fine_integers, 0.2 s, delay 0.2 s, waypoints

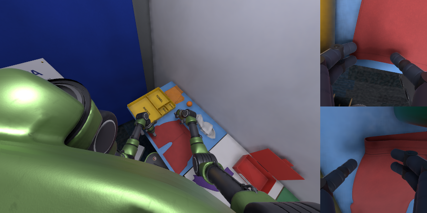R 523 32 61, 0 0 -100, -48 -88 1, 52, tips 0 -35 145, 12 35 147, -12 35 147. L 311 219 39, 0 0 -100, -34 -94 1, 52, tips 0 35 145, 12 -34 146, -12 -34 146. Base. Camera 93 29 1001, 45 21 -87, 42 -91 0
52304,3164,6127,30396,-7715,-56,5246,0,-3497,14521,1152,3459,14651,-1151,3459,14651,31135,21862,3936,30878,-5491,-26,5228,0,3514,14510,1151,-3424,14643,-1151,-3424,14643,0,0,0

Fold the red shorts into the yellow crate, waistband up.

52589,3017,2801,30381,-7869,25,5284,0,-3575,14498,1152,3494,14655,-1151,3494,14655,31376,22060,2651,30861,-5806,70,5243,0,3541,14513,1151,-3460,14648,-1151,-3460,14648,34,21,5
